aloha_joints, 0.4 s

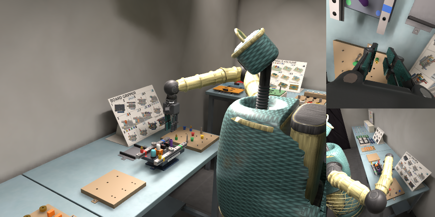R joints 119 59 65 121 -77 -83 -30, 619 -265 103, 0 1 -100, 100 -3 0, 26. Torso joints 576. Base. Camera -265 1153 783, 52 -79 -32, -83 -55 0
[2.082, 1.035, 1.133, 2.112, -1.341, -1.441, -0.531, 0.23, 0.576, 0.000, 0.000, 0.000]

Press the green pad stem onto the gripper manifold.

[2.065, 1.134, 1.084, 2.100, -1.409, -1.437, -0.633, 0.23, 0.576, 0.000, 0.000, 0.000]
